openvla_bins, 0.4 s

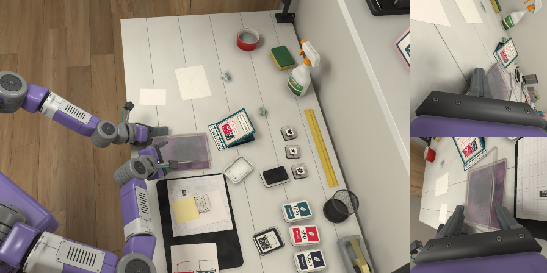R -124 62 1360, 36 -19 91, 30 95 8, 70. L -141 -20 1455, 79 -6 62, 61 18 -77, 0. Camera 1297, 8 -47 -88

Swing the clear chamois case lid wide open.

128 113 121 129 143 141 190 128 126 128 128 128 128 0
